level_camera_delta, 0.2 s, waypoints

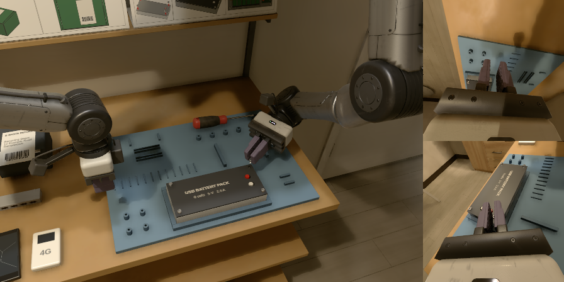R 123 596 575, -61 32 -72, -76 0 65, 8. L -197 564 456, 0 100 0, -32 0 95, 16. Base. Camera 688, 3 69 72, 100 -4 0

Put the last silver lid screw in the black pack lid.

R499508500500502501492 L499500500 B500500500
